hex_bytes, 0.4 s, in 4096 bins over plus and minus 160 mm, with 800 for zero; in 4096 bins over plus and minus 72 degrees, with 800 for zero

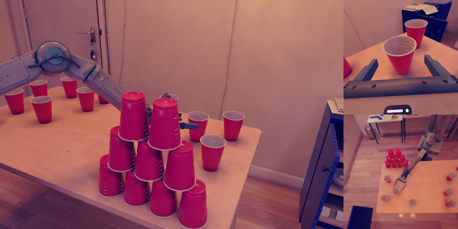R 76 510 1027, 79 34 50, 53 1 -85, 110. Base. Camera 620, 1 43 90, 100 -3 0

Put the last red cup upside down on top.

704810B06800800800000800800800
